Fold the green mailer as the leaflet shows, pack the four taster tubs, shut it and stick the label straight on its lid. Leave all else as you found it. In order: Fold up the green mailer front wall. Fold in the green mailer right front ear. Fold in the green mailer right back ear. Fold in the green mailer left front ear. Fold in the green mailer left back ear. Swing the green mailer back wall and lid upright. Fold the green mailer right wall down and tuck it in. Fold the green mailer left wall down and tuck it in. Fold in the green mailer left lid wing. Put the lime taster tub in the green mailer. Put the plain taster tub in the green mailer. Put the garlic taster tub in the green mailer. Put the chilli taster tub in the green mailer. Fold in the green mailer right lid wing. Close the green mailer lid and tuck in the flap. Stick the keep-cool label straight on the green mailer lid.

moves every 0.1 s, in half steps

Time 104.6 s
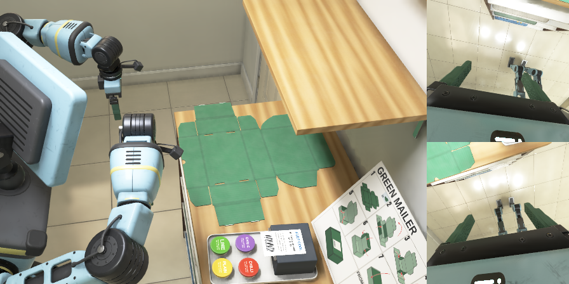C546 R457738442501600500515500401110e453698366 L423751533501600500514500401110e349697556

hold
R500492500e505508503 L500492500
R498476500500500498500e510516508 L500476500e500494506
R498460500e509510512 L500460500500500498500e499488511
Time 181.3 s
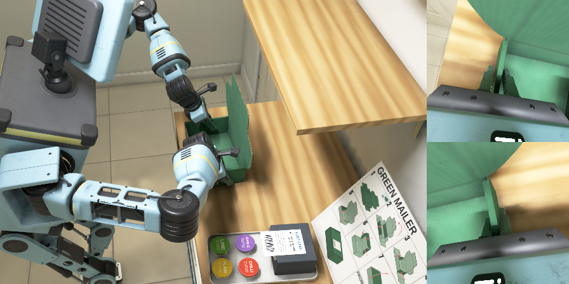C546 R515789486546588510520500402009e480720406 L501782542549586510520500402021e441705599

L501526498
L502526500
L500524500500500502491
L502518500
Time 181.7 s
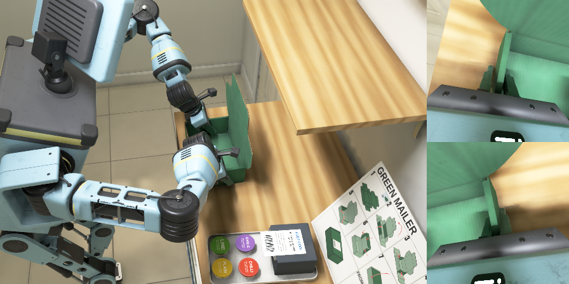C546 R515789486546588510520500402009e480720406 L501787542549587510520500402021e443709599

L502516500
L500520498
L500524500
L500528500501500498500
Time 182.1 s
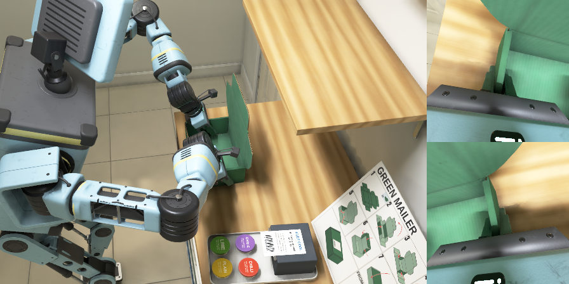C546 R515789486546588510520500402009e480720407 L501788541548587509519499402014e443710599

hold
L501528504502500500493
L501528504501500498493
L501526504502500500493
hold
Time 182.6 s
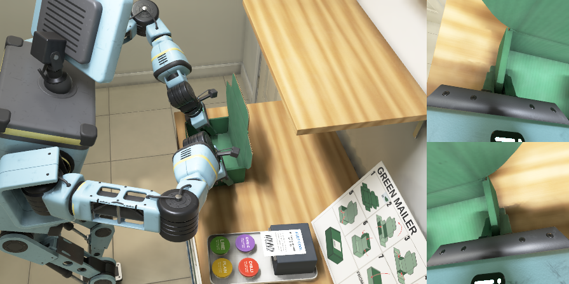C546 R515789486546588510520500402009e480720407 L501788542548587508519499402013e443710599

L500526502
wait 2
L502502501500500500500
hold
L504502499502500500495
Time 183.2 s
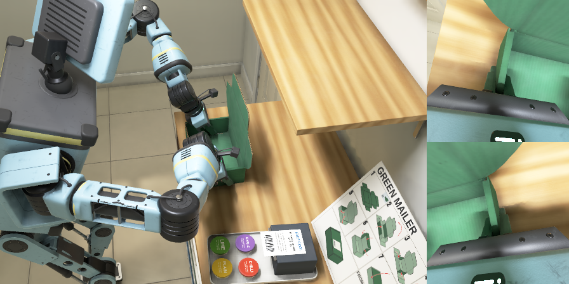C546 R515789486547588509520500402009e480720406 L501788542547588509520499402009e443710599

L503502497501500498495
L502500500500500500495
L500502500500500500495
L502500500500500500500
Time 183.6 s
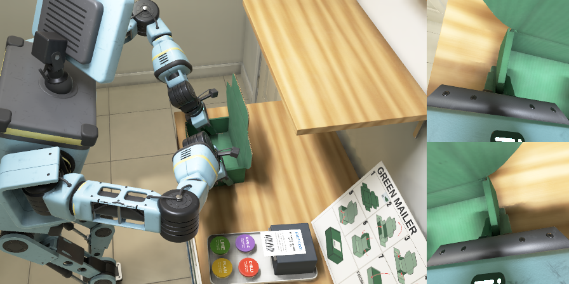C546 R515789486547588510520500402009e480720406 L501788542547588509520500402009e443710599

hold
hold
L500502500500500500510
L500502500500500500505
hold
